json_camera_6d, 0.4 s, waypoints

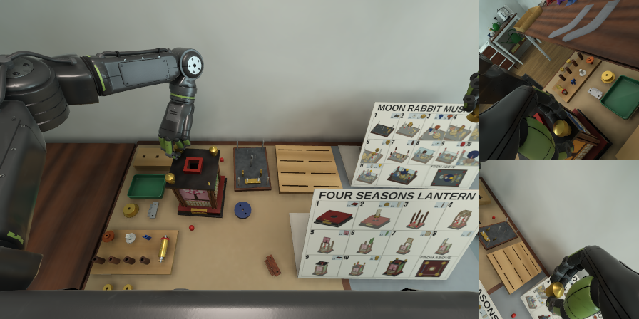R 394 -83 331, 0 57 82, -40 -75 52, 18, tips 15 28 125, 24 61 125, 6 61 126, -10 43 56, -22 42 51. L -175 -38 592, 0 56 83, 33 -78 53, 34, tips 15 -21 124, 25 -70 126, 6 -70 125, -10 -42 57, -22 -41 52. Base. Head 0 55. Camera 680, 0 -57 -82
{"right": {"position": [0.394, -0.083, 0.331], "rotation": [-0.916, 0.331, -0.229, -0.402, -0.752, 0.522], "gripper": 0.018, "thumb": [0.015, 0.028, 0.125], "index": [0.024, 0.061, 0.125], "middle": [0.006, 0.061, 0.126], "ring": [-0.010, 0.043, 0.056], "little": [-0.022, 0.042, 0.051]}, "left": {"position": [-0.175, -0.038, 0.592], "rotation": [-0.943, -0.274, 0.186, 0.332, -0.782, 0.528], "gripper": 0.034, "thumb": [0.015, -0.021, 0.124], "index": [0.025, -0.070, 0.126], "middle": [0.006, -0.070, 0.125], "ring": [-0.010, -0.042, 0.057], "little": [-0.022, -0.041, 0.052]}, "base": [0.000, 0.000, 0.000], "head": [0.001, 0.960]}

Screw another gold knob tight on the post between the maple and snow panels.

{"right": {"position": [0.394, -0.082, 0.331], "rotation": [-0.916, 0.331, -0.228, -0.402, -0.752, 0.522], "gripper": 0.003, "thumb": [0.015, 0.036, 0.123], "index": [0.023, 0.056, 0.124], "middle": [0.006, 0.058, 0.124], "ring": [-0.010, 0.043, 0.056], "little": [-0.021, 0.041, 0.052]}, "left": {"position": [-0.175, -0.038, 0.592], "rotation": [-0.956, 0.240, -0.166, -0.292, -0.791, 0.538], "gripper": 0.037, "thumb": [0.015, -0.021, 0.124], "index": [0.024, -0.073, 0.125], "middle": [0.006, -0.073, 0.125], "ring": [-0.010, -0.041, 0.063], "little": [-0.022, -0.039, 0.058]}, "base": [0.000, 0.000, 0.000], "head": [-0.002, 0.958]}
